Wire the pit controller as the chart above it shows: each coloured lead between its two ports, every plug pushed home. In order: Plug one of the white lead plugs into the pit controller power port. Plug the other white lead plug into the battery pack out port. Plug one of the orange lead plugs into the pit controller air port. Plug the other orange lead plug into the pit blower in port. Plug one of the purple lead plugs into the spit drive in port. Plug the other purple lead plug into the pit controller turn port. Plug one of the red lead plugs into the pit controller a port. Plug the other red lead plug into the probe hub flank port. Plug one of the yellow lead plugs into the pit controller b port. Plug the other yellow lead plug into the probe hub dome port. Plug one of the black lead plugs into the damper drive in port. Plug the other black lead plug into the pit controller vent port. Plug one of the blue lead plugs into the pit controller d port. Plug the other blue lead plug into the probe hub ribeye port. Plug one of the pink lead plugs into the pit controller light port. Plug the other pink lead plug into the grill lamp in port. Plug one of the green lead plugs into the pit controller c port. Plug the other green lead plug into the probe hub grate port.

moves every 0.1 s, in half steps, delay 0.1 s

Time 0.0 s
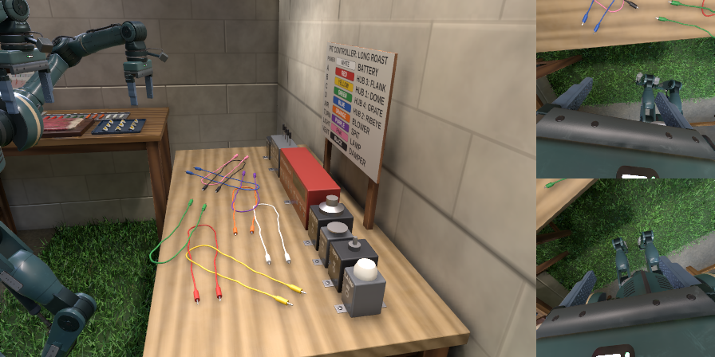C524 R360552466500600501487501401110e338512396 L395566557500600501488501401110e325530581

hold
R500494500 L500494500
R500482500e500482500 L500482500e500482500
R500464500e500464500 L500464500e500464500
R500452500e500454500 L500452500e500454500
R500448500e499454501 L500448500e500452497
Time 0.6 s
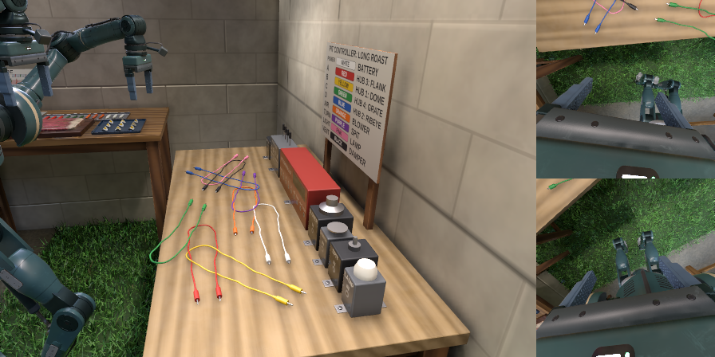C524 R360546466500600501487501401110e338508396 L395560557500600501488501401110e325526580

R500452500e499456501 L500452500e500454497
R500458500e500458500 L500458500e500458500
R500466500e501460499 L500466500e500462503
R500480500e503470497 L500482500e499474504
hold
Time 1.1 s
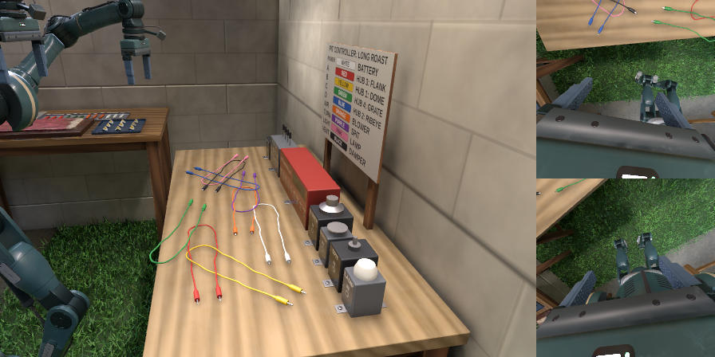C524 R360535466500600501487501401110e338495396 L395549557500600501488501401110e325513580

R500500500 L500500500
hold
hold
R499500501501500501460 L499498501500500500460
R497502506510504507460 L499504507500498500460
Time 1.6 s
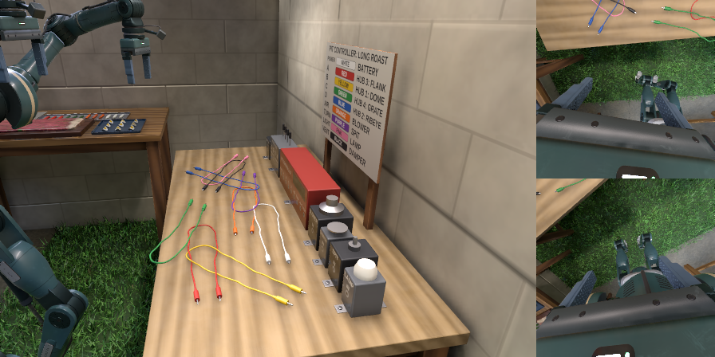C524 R360535466500600501487501401109e338495395 L395549557500600501488501401110e325512581

R498506511520510514460 L499510516501494499460
R493506519536520526460 L498518528503490497460
R492504526548530537460 L494526538501486496460
R494494527554538548460e528548430 L493534543501484496460
R498484526557544556460e523554426 L494538544501484496460
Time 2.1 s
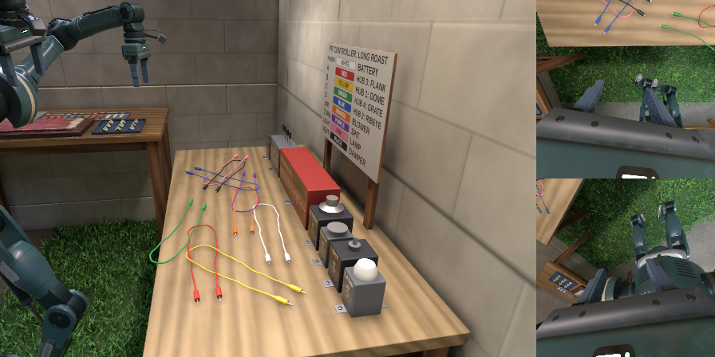C524 R359536471482593532467525409064e343501387 L394554564502600502497502400069e323516584

R506472520554548562466e520562426 L493540543503486497462
R515462514551548565500e515564429 L493542540503486497500
R527454506547548567500e508564433 L495544534503486497500
R538452497544548569500e502564436 L495546528501488496500
R549454486540546574500e497564439 L496546524501490496500
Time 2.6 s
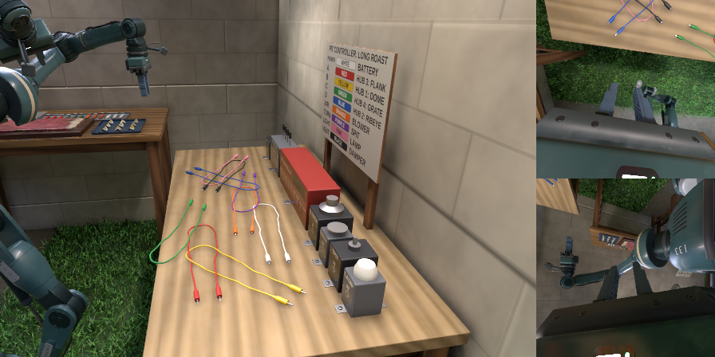C524 R363527474465548581418525449026e347517368 L392565575506600504510504401026e319527591

R559456476539546575500e490560444 L498548520500492497500
R570460467538544577500e484558447 L499548516501492499500
R578468458536542578500 L499548510501494499500
R585478448535540580500 L503548506500496497500
R589488441533540581500 L506548500500496497500
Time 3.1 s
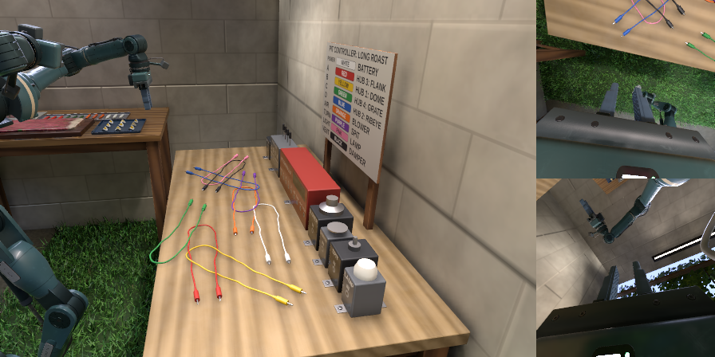C524 R381516465489496599406469488026e344533353 L392578580508600505517503402026e317540595

R593502434533538581500 L506548497500496497500
R594514427535536580500 L505546491500498497500
R591528421535534580500e471552467 L508544488500500494500
R587540417536534578500e468548470 L509544484500500494500
R584554411536536578500e468560473 L512544481500500494500
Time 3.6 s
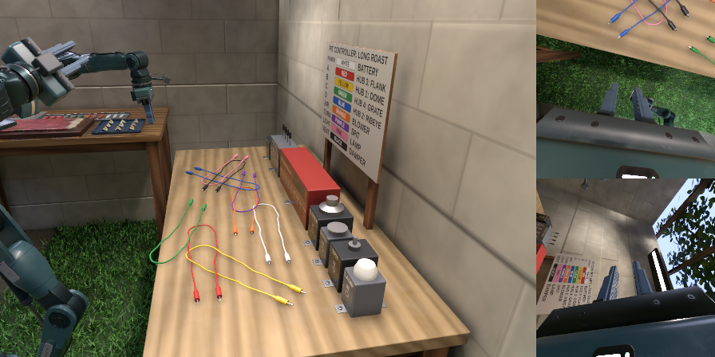C524 R406520446536472589450414493026e337547343 L394590578512599505520502402026e316543596

R578566411535534577500 L513544477498502496500
R568574410536534575500 L515540473498504496500
R557582411536534573500 L515534470500504494500
R545594408537534571500 L516534466500506494500
R537602408537536571500 L517532461500506492500
